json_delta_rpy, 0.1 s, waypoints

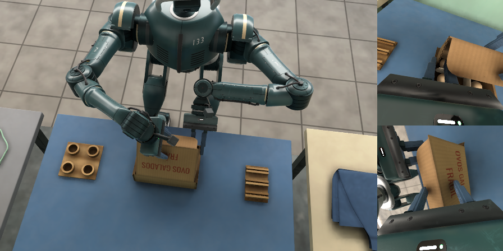R 497 -3 169, -18 34 -92, 98 -1 -20, 65. L 482 100 119, 84 1 -54, 3 -100 3, 20. Base. Camera 959 85 1189, -47 -2 -88, -11 99 4

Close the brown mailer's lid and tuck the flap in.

{"right": {"position": {"x": 0.6, "y": -0.6, "z": -0.7}, "rotation": {"roll": 0.0, "pitch": -0.2, "yaw": -0.2}}, "left": {"position": {"x": -11.8, "y": -0.2, "z": 8.0}, "rotation": {"roll": 0.1, "pitch": 0.6, "yaw": -0.2}}, "base": {"forward": 0.1, "left": -0.1, "turn_left": 0.0}}
